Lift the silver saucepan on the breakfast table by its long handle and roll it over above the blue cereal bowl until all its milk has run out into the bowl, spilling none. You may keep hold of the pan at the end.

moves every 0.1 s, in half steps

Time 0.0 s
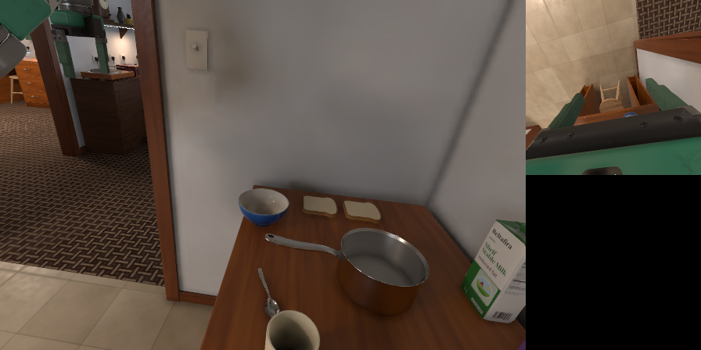C526 R395526422500600500511500599110e402508346

hold
B505500500
B518500500
B535500500
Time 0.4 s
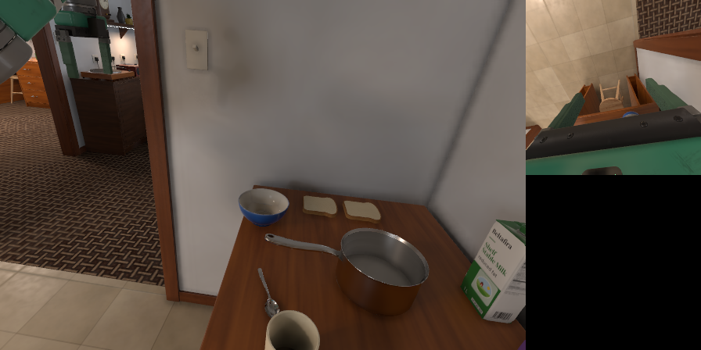C526 R399526422500600500511500599110e405508346

B547500500
B550500500
B544500500
B531500500
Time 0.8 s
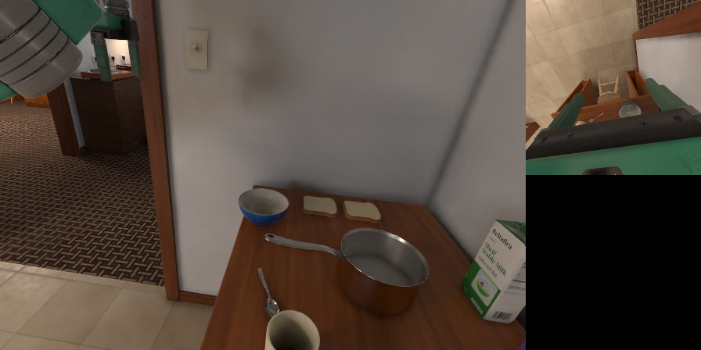C526 R419526420500600500511500599110e424508344

hold
hold
hold
hold
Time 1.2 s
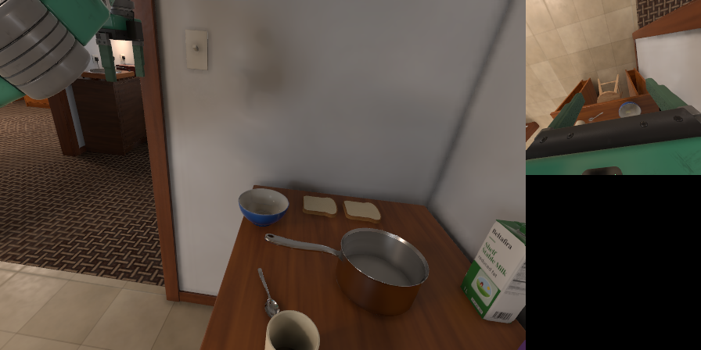C526 R420526420500600500511500599110e427508343

hold
hold
R502500500
R508504500502496498500e498498494
R518510501504490496500e497498484
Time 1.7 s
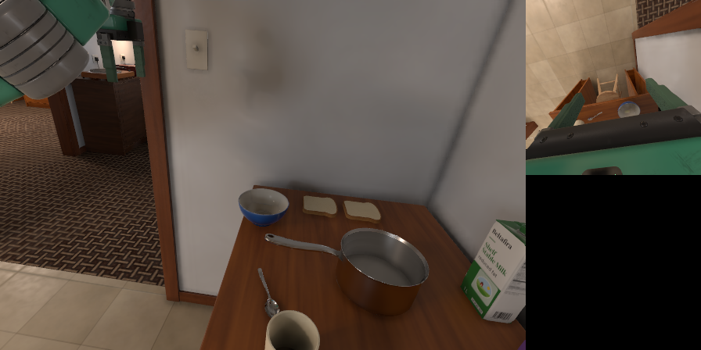C526 R421527420501600501510499600110e427508343

R536518500508482494500e494494470
R554526501511472491496e496504464
R568532498513464487500e500518460
R578536498515460483500e501524454
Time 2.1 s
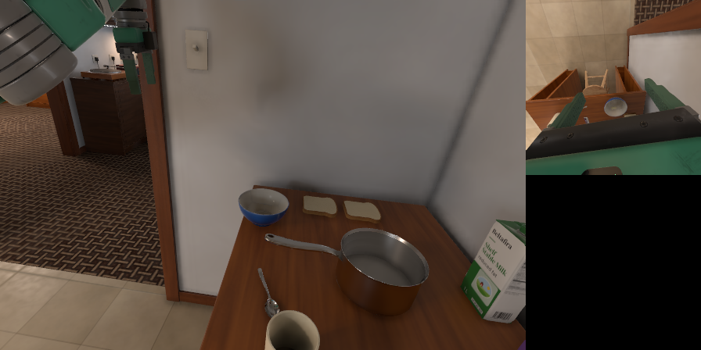C526 R432532420506599509489492599106e426509337

R584536495515460479500e503532454
R585538491513460477500e504542456
R581538487509460474500e506548460
R581536485508460472497e504548460
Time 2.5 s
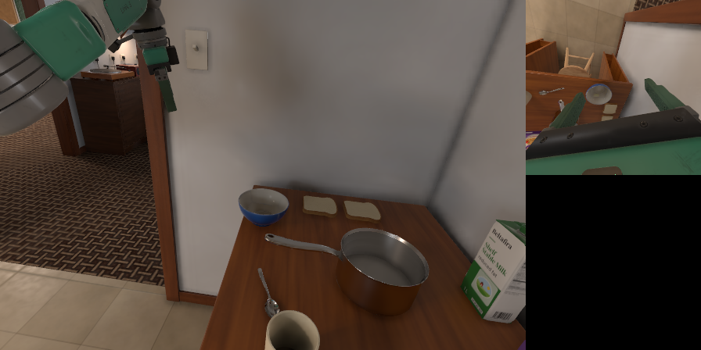C526 R446538418516597519465488593106e427516329

R581534483504460470500
R581534479502462468500
R580532472500462468500
R578532468498464466500
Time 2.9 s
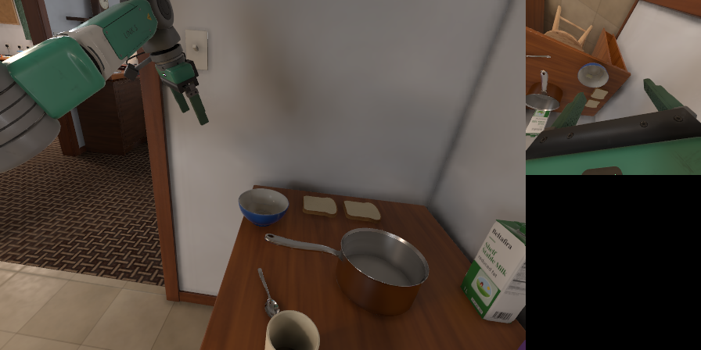C526 R464546413530591527437498578103e427525321

R574530466494466466500e488532457
R572530464492468465496e484528455
R572530458488470463500
R571528454486470463500
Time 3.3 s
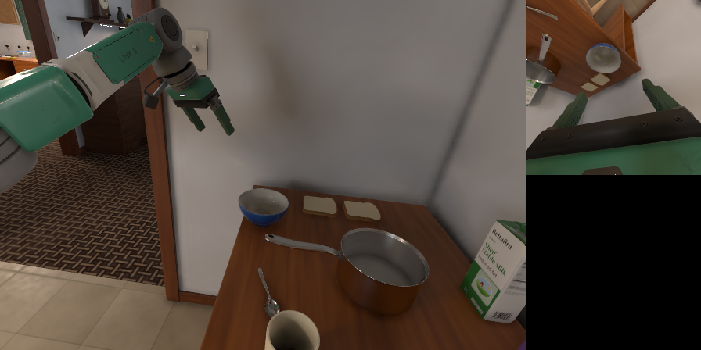C526 R476551407543585529425516564099e425532313

R565526452482472463500
R563528447478474465500
R559528443476476465500e476514459
R557526439472476464497e474508458
